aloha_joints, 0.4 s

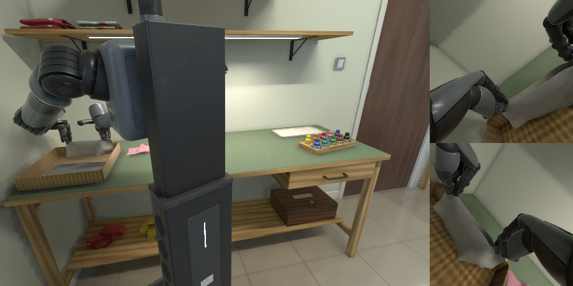R joints 75 2 -94 46 33 -61 95, 711 98 105, 18 -9 -98, 97 -14 19, 0, tips 17 39 124, 24 53 126, 6 56 126, -13 47 121. L joints 49 31 -30 48 64 -40 -21, 788 262 106, 19 -9 -98, -89 41 -21, 0, tips 14 -39 124, 24 -48 124, 6 -52 126, -13 -48 121. Torso joints 702. Base. Camera -572 245 489, 76 -54 -36, -59 -81 -2
[0.859, 0.546, -0.526, 0.842, 1.125, -0.698, -0.374, 0.00, 0.014, -0.039, 0.124, 0.024, -0.048, 0.124, 0.006, -0.052, 0.126, -0.013, -0.048, 0.121, 1.303, 0.030, -1.645, 0.801, 0.579, -1.059, 1.651, 0.00, 0.017, 0.039, 0.124, 0.024, 0.053, 0.126, 0.006, 0.056, 0.126, -0.013, 0.047, 0.121, 0.702, 0.000, 0.000, 0.000]

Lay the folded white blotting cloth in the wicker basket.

[0.636, 0.654, -0.470, 1.141, 1.078, -0.672, -0.299, 0.00, 0.021, -0.070, 0.109, 0.022, -0.030, 0.116, 0.006, -0.039, 0.119, -0.012, -0.048, 0.121, 1.265, 0.043, -1.667, 0.954, 0.457, -1.183, 1.778, 0.00, 0.022, 0.072, 0.108, 0.022, 0.032, 0.116, 0.006, 0.043, 0.119, -0.012, 0.047, 0.121, 0.702, 0.000, 0.000, 0.000]
